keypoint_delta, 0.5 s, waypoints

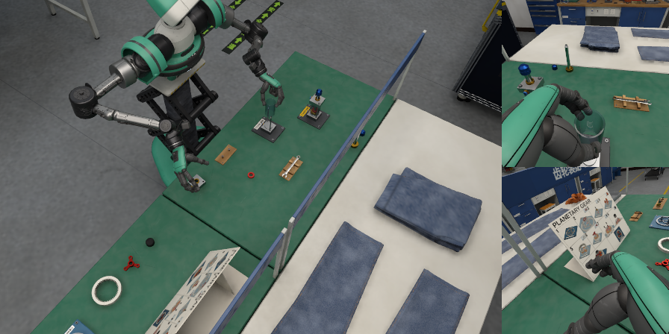R -166 1304 809, 72 67 -18, -26 2 -96, 96, tips 15 -12 123, 21 106 124, 4 106 125, -13 107 122, -28 104 102. L 112 1386 1246, -6 82 -57, -99 2 14, 40, tips 16 -18 124, 24 -73 125, 6 -73 125, -10 -43 56, -22 -42 50. Base. Camera 1574, 1 84 55, 100 -2 0

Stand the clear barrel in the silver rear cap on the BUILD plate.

R500500500 L501553500514499498485500502t500488498i498506499m500507498r500500500l501501501 B500500500
